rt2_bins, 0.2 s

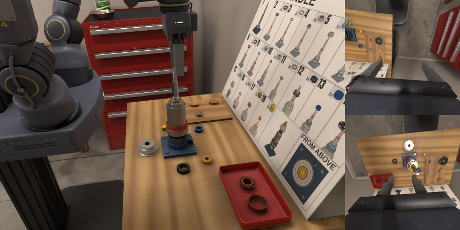R 415 -273 274, 0 0 -100, 1 100 0, 52. L 451 184 342, 0 0 -100, 0 100 0, 110. Base. Camera 337 -831 481, 9 85 -52, 99 -14 -5

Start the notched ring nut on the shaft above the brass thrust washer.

0 127 113 99 128 128 128 135 128 128 128 128 128 128 0 128 128 128
